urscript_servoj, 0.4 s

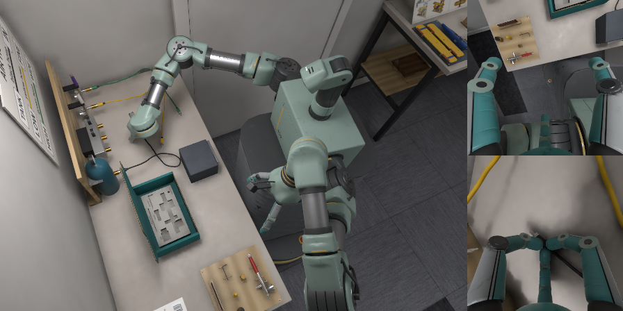R joints 96 30 -114 88 -146 109 96, 589 -304 6, 19 -52 -83, -27 79 -55, 8, tips 0 -13 131, 10 5 132, -10 6 132. L joints 130 51 -64 132 -94 141 -23, 247 228 332, 17 1 -99, 44 -90 7, 142, tips 0 82 147, 71 -41 147, -71 -41 147. Torso joints 238. Base. Camera 474 484 1166, -17 -44 -88, -96 26 6
servoj([1.6697, 0.5306, -1.9977, 1.5340, -2.5483, 1.9038, 1.6793]) # right
rq_move(241) # right
set_thumb([0.000, -0.013, 0.131]) # right
set_index([0.010, 0.005, 0.132]) # right
set_middle([-0.010, 0.006, 0.132]) # right
servoj([2.2761, 0.8865, -1.1249, 2.3052, -1.6480, 2.4556, -0.4036]) # left
rq_move(0) # left
set_thumb([0.000, 0.082, 0.147]) # left
set_index([0.071, -0.041, 0.147]) # left
set_middle([-0.071, -0.041, 0.147]) # left
set_torso([0.238])
set_base([0.000, 0.000, 0.0000])

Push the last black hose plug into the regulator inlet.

servoj([1.7093, 0.5268, -1.9979, 1.5538, -2.5322, 1.9357, 1.6651]) # right
rq_move(255) # right
set_thumb([0.000, -0.012, 0.131]) # right
set_index([0.005, 0.003, 0.129]) # right
set_middle([-0.005, 0.003, 0.129]) # right
